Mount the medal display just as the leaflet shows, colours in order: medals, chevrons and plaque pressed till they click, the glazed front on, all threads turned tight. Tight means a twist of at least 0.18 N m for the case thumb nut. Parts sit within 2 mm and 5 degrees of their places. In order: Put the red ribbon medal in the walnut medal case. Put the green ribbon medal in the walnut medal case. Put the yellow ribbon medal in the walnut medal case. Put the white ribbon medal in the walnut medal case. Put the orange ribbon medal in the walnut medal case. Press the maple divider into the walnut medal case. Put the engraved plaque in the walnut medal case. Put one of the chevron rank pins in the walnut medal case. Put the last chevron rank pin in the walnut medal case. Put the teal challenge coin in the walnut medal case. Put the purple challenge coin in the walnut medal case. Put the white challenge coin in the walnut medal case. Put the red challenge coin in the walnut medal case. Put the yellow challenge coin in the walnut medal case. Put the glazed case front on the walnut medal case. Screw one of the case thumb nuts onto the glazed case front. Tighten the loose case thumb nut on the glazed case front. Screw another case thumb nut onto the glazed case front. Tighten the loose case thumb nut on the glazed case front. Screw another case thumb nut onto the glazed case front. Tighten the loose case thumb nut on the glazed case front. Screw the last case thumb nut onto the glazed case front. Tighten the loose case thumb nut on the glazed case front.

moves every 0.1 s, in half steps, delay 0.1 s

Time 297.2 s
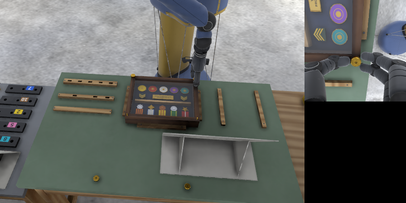C551 R559759494500600500500500600023t500476659i515522660m485522660e473611513

R499498503500408500500
R502496504500408500500
R502496504499408498500
R502496504499408498500
R502498504500408500500
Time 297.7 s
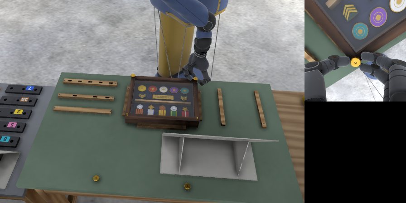C551 R559759494500600500422500563023t500476659i515522660m485522660e475607514

R502498504500408500500
R502496504499408498500
R502496504499408498500
R500496504500408500500
R502496504500408500500
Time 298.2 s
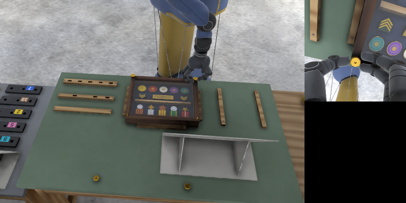C551 R560759494500600500402500479023t500476659i515522660m485522660e479603515

R502496504499408498500
R500498504499408498500
R499498503500408500500
R499496503500408500500
R502496504500414500500
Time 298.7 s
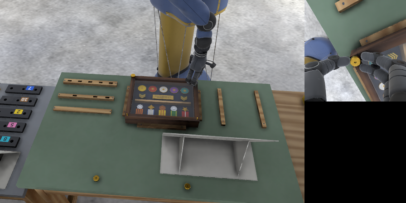C551 R560760494500600500455500411023t500476659i515522660m485522660e483600516

R500496504500448500500
R499498503500482500500
hold
hold
R502496504500504500500t500505500i500495500m500496501
